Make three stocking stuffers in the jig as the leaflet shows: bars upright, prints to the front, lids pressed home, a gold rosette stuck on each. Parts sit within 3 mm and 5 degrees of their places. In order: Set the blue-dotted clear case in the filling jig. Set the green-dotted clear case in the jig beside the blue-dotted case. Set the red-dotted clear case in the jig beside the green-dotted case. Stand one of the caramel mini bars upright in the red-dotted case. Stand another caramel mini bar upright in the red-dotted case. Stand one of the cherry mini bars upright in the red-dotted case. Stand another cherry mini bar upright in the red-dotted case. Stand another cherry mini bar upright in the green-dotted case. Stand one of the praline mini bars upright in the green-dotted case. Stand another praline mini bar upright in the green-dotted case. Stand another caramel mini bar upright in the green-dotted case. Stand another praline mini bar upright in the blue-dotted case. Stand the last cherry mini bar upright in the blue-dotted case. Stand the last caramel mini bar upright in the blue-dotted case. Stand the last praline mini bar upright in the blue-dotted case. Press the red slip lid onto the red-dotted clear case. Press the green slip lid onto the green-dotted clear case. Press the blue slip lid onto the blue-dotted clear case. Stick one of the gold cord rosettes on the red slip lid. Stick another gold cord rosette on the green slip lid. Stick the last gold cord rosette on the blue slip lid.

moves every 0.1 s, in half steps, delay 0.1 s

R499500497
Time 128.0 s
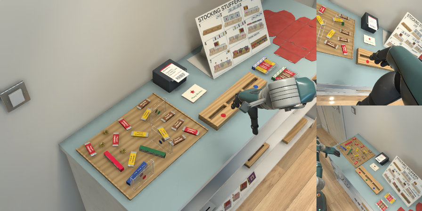C547 R564710433500600500460500592096t515488623i521606624m504606625r487607622l472604602e652677435

B503502503
B509508510
B519516521
B528525532
R490502498 B536533542
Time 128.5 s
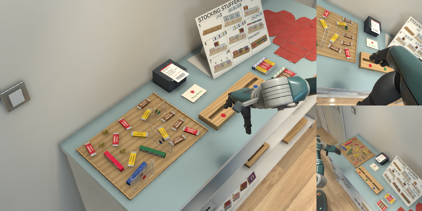C547 R555710434500600500457500590096t515488623i521606624m504606625r487607622l472604602e645677438

B542539549
B547543554
B549546557
B549547557
B548545556
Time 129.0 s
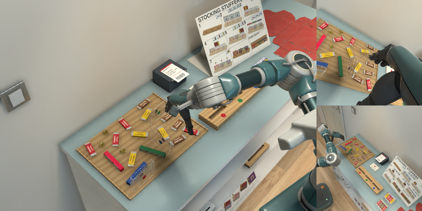C547 R507710431500600499441501581096t515488623i521606624m504606625r487607622l472604602e598677451

B545541552
B540537547
B533531539
B525523530
B516514519
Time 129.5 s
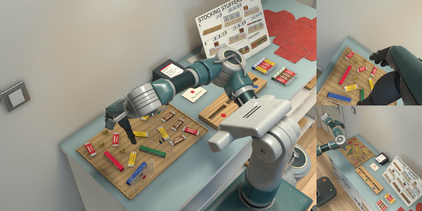C547 R464710421500600500429501570096t515488623i521606624m504606625r487607622l472604602e549677456

B507506508
hold
hold
hold
hold
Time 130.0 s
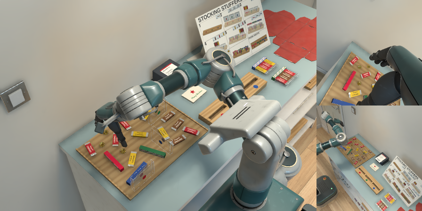C547 R460710419500600500427500569096t515488623i521606624m504606625r487607622l472604602e540677455

hold
hold
hold
hold
hold
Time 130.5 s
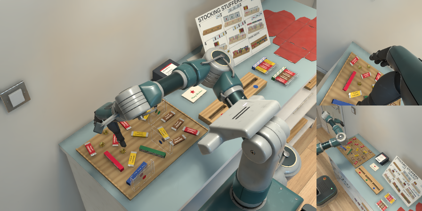C547 R459710419500600499427501569096t515488623i521606624m504606625r487607622l472604602e539677455

hold
E491507
E468527
E439552
E418569
E420568
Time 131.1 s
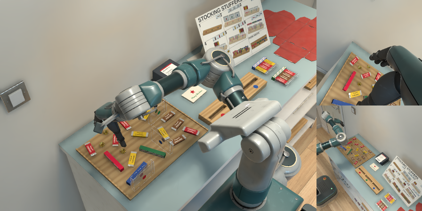C547 R459710419500600499427501569096t515488623i521606624m504606625r487607622l472604602e539677455

E443548
hold
hold
hold
hold
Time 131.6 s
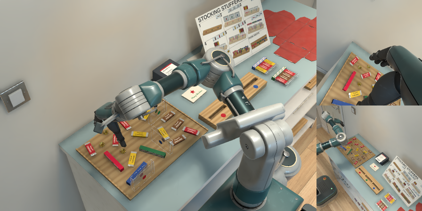C547 R459710419500600499427501569096t515488623i521606624m504606625r487607622l472604602e539677455

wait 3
Rr500499500
Ri501500500m501500500r500480501l501492504
Ri502500500m502500500r501448487l503463506
Ri502500500r502438457l507439486
Rr502459447l506447460
Rr502487462l504474456
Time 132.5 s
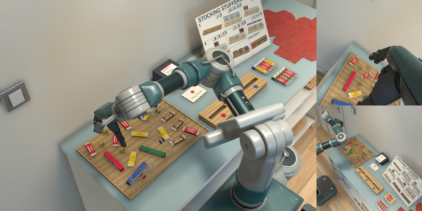C547 R459710419500600499427501569096t515488623i523605624m506606625r488553606l475564607e539677455

Rr501499488l500497474
Rr500500498l500500492
R502502496498498499500t500502501i500494501m500497500r500500497l501501495
R506516496484490497500t500508501i500489501m500492500
R511534494467480497500t500511501i501486501m500488500
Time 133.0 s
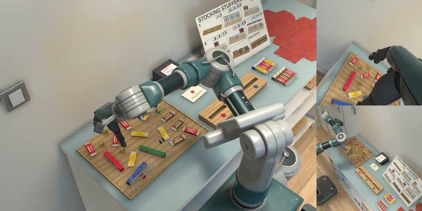C547 R459710419500600499427501568096t515488623i523604625m506606625r490540569l479539562e540677455

R520552500448474500500t500512501i501488500m500488500l500500499
R527562503435472505500t500512500i500489500m500488500
R530568506422482510500t500512500i500489500m500488500
R529566508416494514500t500512500i500488500m500488500
R526560511413508515500t500512500i500488500m500488500
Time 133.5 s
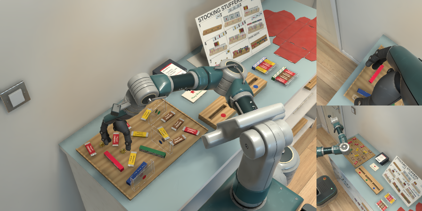C547 R464722417503589455415526546064t515506624i524583626m506587625r490540566l479539560e556697463

R521552511413520515500t500511500i500488500m500488500
R520540515412530512500t500509500i500494500m500488500
R517530520414536509500t500509500i500496500m500495500
R514520528417540506500t500503500i500498500m500496500
R512514533418544504500t500504500
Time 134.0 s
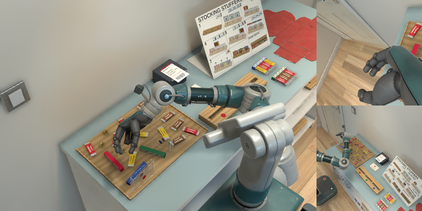C547 R469732420482534408418547533032t515522625i524569626m506569625r490540566l479539560e580721461

R511506541420546503500t500506499i499496499m500495499r500500499
R511500546421546501500t500502500i500500499m500499500r500500499
R512496553421544501500i500501500r499500500
R511494557419544500500r500500501
R512492564421544501500
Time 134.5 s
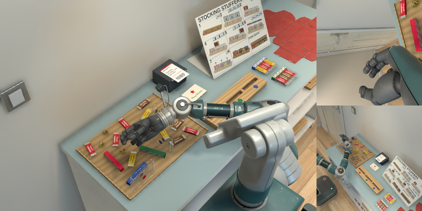C547 R470731432446470421429566523025t515527624i524567625m506566625r490540566l479539560e596732453

R511490566420542503500
R513490566420542503500
R513492566419540502500
R516494565419540502500
R514496563418538504500
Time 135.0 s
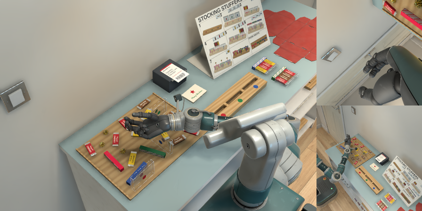C547 R472728450428435474433574502026t515526625i524568625m506567625r490540567l479539560e605741445

R513500556418538504500
R511504550418536504500
R511508541419534502500e489528480
R510512533419532500500e482526486
R507516518418530498500e476520496
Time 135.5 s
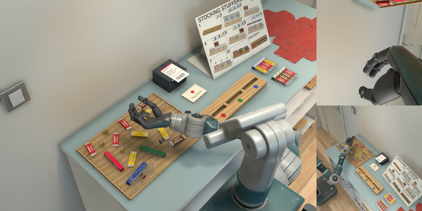C547 R476729469434445551426561471026t515526625i524568625m506567625r490540567l479539560e606748439

R505520509420528494500e468514504
R503522499422526489500
R502526490424524485500
R505530483424524479500
R510532481425522472500
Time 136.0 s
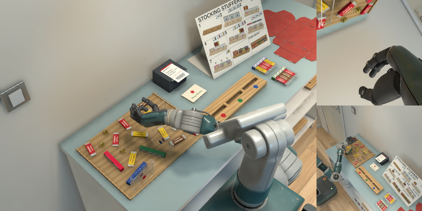C547 R478737473449499586421540454026t515526625i524568625m506567625r490540567l479539560e597752440

R517532481425518466500
R523532482427516462500
R531528483426514460500e447476527
R537524485425512457500e450478524
R540518487423506461500e458478521
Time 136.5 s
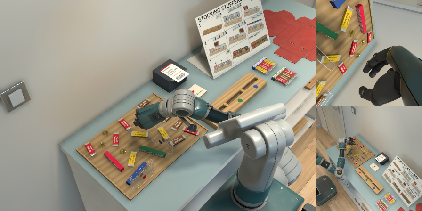C547 R484747468472564572423530444026t515526625i524568625m506567625r490540567l479539560e584747447

R543514486424502465500e467480516
R544508484423498471500e477484512
R539506484429494478500e496478514
R532516487445494485500e507486509
R521526492464496493500e509498499
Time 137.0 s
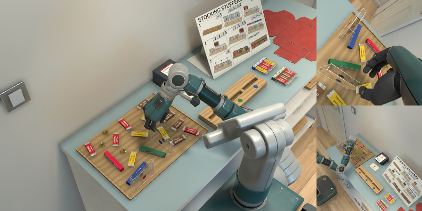C547 R495752463496599517429509430026t515526625i524568625m506567625r490540567l479539560e577742451

R509522493482498497500
R502508496
hold
R501500498500500500500
hold
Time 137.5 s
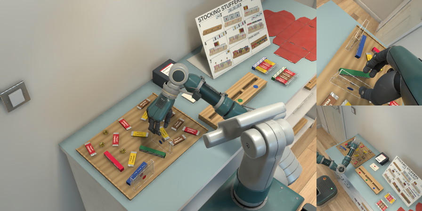C547 R498756461500600500431500428026t515526625i524568625m506567625r490540567l479539560e578742451

hold
R500498496
R500500496
R499514497
R499530497501500498500
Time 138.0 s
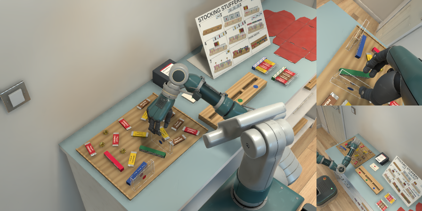C547 R498756461499600500431500428026t515526625i524568625m506567625r490540567l479539560e578742451

R499542497
R500544496
R499536497500502500500
R499524497
R499510497
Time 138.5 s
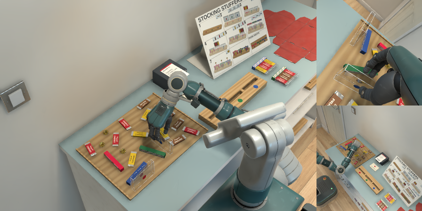C547 R497766462500600500431500428026t515526625i524568625m506567625r490540567l479539560e580745449

hold
R502500496
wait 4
R500498496
hold
hold
R500498496
hold
hold
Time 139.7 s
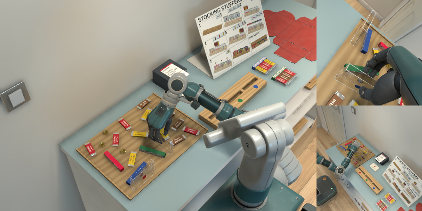C547 R497767461500600500430500428026t515526625i524568625m506567625r490540567l479539560e580746449

Rt500506500i500495500m500495500
hold
Rt500506500i500495500m500495500
Rt500505500i500495500m500495500
Rt500505500i500495500m500495500
Rt500505500i500494500m500494500
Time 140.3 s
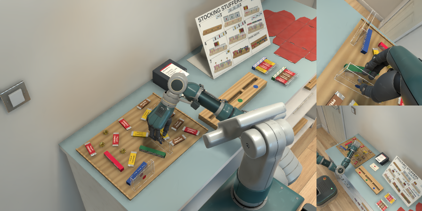C547 R497767461500600500430500428013t515533625i524562626m506561626r490540567l479539560e580746449

Rt500504499i500498499m500498499r500500499
Rt501512496i499495498m500496497r500500498l500500498
Rt502520492i498493496m500493495r500500497
Rt502522491i498491496m500491495r500500497l501500497
R501486498i498490496m500490495r500500497
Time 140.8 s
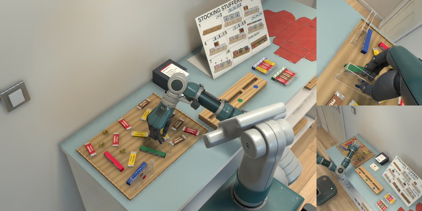C547 R497767461500600500430500428009t516535625i524559625m506559625r490540565l479539558e580746449

R501464498500502500500t501519493i498489497m499490496r500500497l501501498
R513442510500510500500r500500497l500500498
R537430526500522500500r500500497l500500498
R566438550500532500500
R588458568500538500500r500501497l500501498
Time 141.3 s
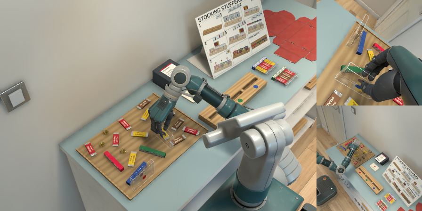C547 R500757464501600500426500433009t515535624i523559626m506559625r491540560l479540555e582742451

R600480582500542500500
R603492585500542500500
R604498583500544500500r499501499l500501498
R602498583501544498500
R602498583503544499500
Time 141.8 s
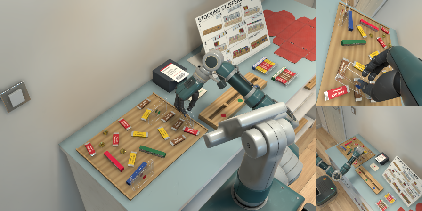C547 R524752484500600499407499463009t515535624i523559626m506559625r490541557l479541552e603735449

R602498583503544499500r500501499e554482482
R604500583501544498500
R604498583500544500500
R604498583501546498500
R604498583503546499500
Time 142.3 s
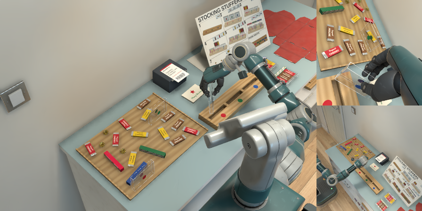C547 R550752506500600499400500502008t515535624i523559626m506559625r490542556l478541551e616730445

R604498583503544499500
R604498583503544499500
R604500583501544498500
R604500583501544498500
R601504580501542498500
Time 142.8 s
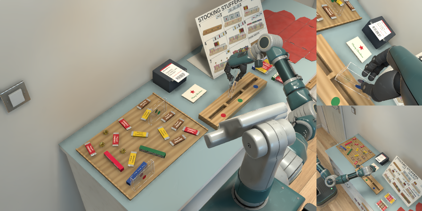C547 R577752528499600499408500540008t515535624i523559626m506559625r490542556l478541551e620724446

R592510574503540499500
R573520557503534499500
R546530535501526498500
R522530514501516498500
R506518502
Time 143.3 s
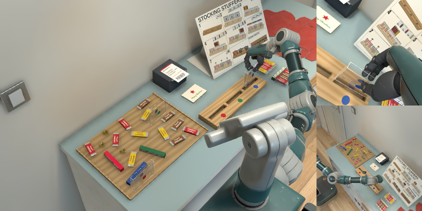C547 R597756545499600499425500566008t515535624i523559626m506559625r490542556l478541551e615718451

hold
hold
hold
hold
R499498493
R498498490
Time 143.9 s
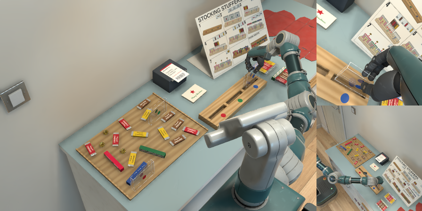C547 R598758546500600500427500568008t515535624i523559626m506559625r490542556l478541551e615719451

hold
hold
hold
R501506492502500505500
R504516491503498512500
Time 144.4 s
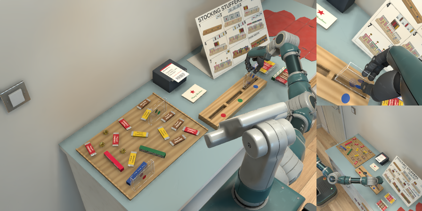C547 R598758546500600500427500568008t515535624i523559626m506559625r490542556l478541551e616719450

R504522491
R501522494502498505500
R499522493
R499524493
R501518494
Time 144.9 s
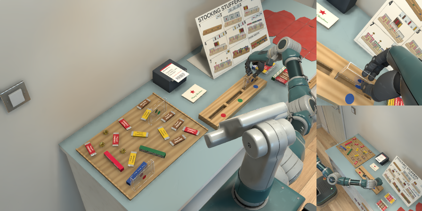C547 R598764546494600501426495567009t515535624i523559626m506559625r490542556l478541551e616722449

R500510496
R500502496
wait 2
Rt500510497i499494498m500495498
Rt499500500i500499500m500499500
Rt500499500i500501500m500501500
Rt500499500i500502500m500502500
Rt500499500i500503500m500503500
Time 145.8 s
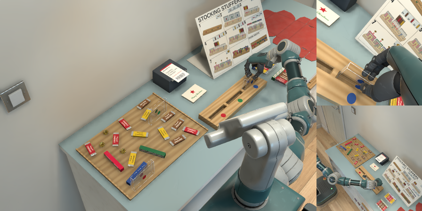C547 R598766546494600501426495567011t515533625i523560626m506560626r490542556l478541551e615723449

Rt500498500i500503500m500503500
R499498493t500493500i500506500m500506500r500499504l500500502
Rl500499503
Rr500497504l501498506
Rr500499505
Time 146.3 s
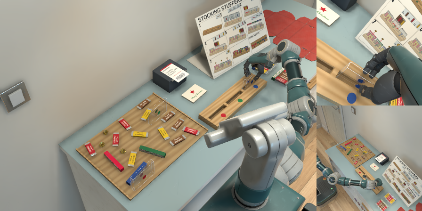C547 R598766546494600501426495567023t515528625i523567626m506566625r490541559l478541553e615723449

Rl500500503
Rr500501503l500500502
R499486493r500500502l500500502
R495464491r500500502
R475450483505500504500
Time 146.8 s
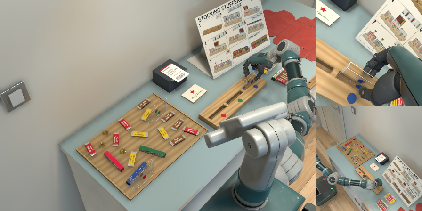C547 R598766546494600501426495567026t515526625i523568626m506567626r490540565l479539558e615723449

R447452471511500511500e522534470
R423466456515500515500
R403478448520500519500
R384488440523500523500
R374494438521500522500
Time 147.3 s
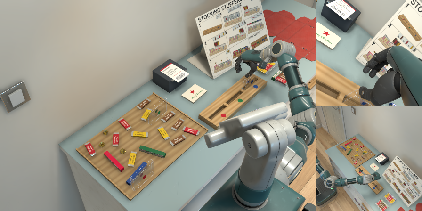C547 R584756539485598511427481566026t515526625i523568626m506567626r490540566l479539559e621732441

R370496438518500519500
R369496440513500514500
R368498437509500510500
R367494439503500503500
R367494441497498497500
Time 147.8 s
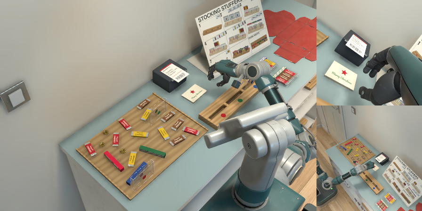C547 R551755525472593525432462563026t515526625i523568626m506567626r490540566l479539559e616749431

R366494443491498490500e444506535
R365496444487498486500e426500547
R365494444483496480500e408490557
R368494448478496475500
R375500451476496475500
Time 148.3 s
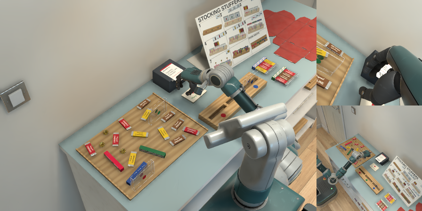C547 R517754510481597517428475564026t515526625i523568626m506567626r490540566l479539559e601750440

R386506456478496475500
R417516465484496480500
R449524476490498487500
R480520487
hold
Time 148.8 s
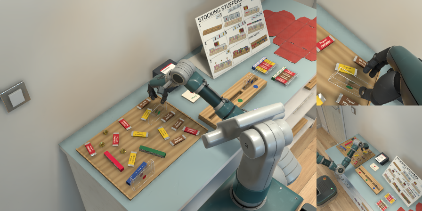C547 R493757501499600500423499564026t515526625i523568626m506567626r490540566l479539559e576746449

hold
hold
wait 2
R501500498
R502500501
hold
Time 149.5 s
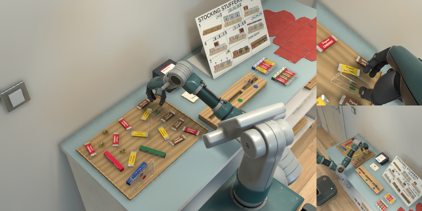C547 R493759500500600500423500564026t515526625i523568626m506567626r490540566l479539559e576747448

hold
hold
R502508496500498500500
R502520496
R501530498498498499500
R499530497
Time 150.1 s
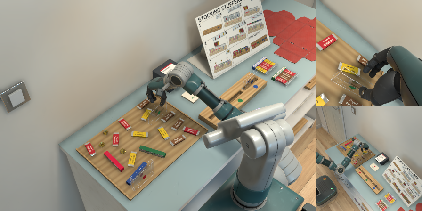C547 R493761500500600500423500563026t515526625i523568626m506567626r490540566l479539559e576747448

R499526497
R500518496
hold
hold
R501498498
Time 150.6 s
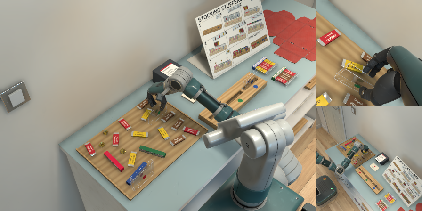C547 R493767500500600499422501563026t515526625i523568626m506567626r490540566l479539559e577749446

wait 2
Rt500506500i500493500m500495500
hold
Rt500506500i500493500m500494500
Rt500505500i500493500m500494500
Rt500505500i500493500m500494500
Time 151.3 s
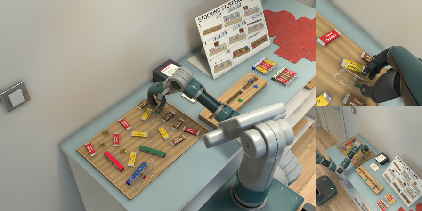C547 R493766501500600499422501563014t515532625i523560626m506561626r490540566l479539559e577749446

Rt500501499i500498499m500494499
Rt500506498i500496498m500498499
Rt501515495i499493497m500496497r500501498l500500499
Rt502522493i498490497m500493496r500500497l501500497
Rt503522492i498489496m500491495r500500497
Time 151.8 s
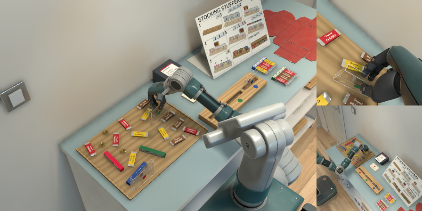C547 R493766501500600499422501563009t515533624i524557626m506558625r490540565l478540559e577749446

R500486496r500500497
R500466496i497488496r500500497l500500498
R516444503r500500497l500500498
R544432510
R576438520500502500500r500501497l500501498
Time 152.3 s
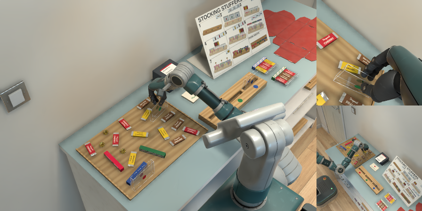C547 R495759501500600499422501563008t515534624i523557626m507558625r490540560l479540555e577747448

R606456526
R624478531500502500500
R630492532i498488495r499501498l500501498
R629498533500502500500
R627498533e578486479
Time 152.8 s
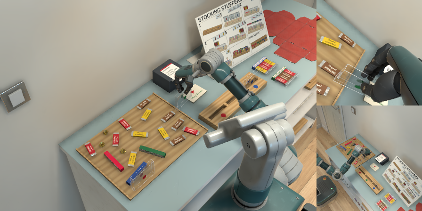C547 R523752509500600499423500564008t515534624i523557626m507558625r490541557l478541552e595742448

R629498533r500502499e569488477
R629500533498502499500
R629500534498504499500
R628498531501504498500
R624500529501504498500
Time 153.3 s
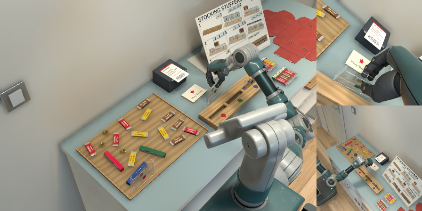C547 R556752518499600499425500566008t515534624i524557626m507558625r490543556l478541551e613738443

R615506527500506500500
R586518522
R550534510501504498500
R519536502
R503522497
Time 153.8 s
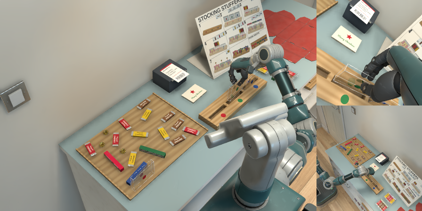C547 R577757524499600499427500569008t515534624i524557626m507558625r490543556l478541551e620738438

hold
hold
Rt504520493
hold
R501504498500506504500
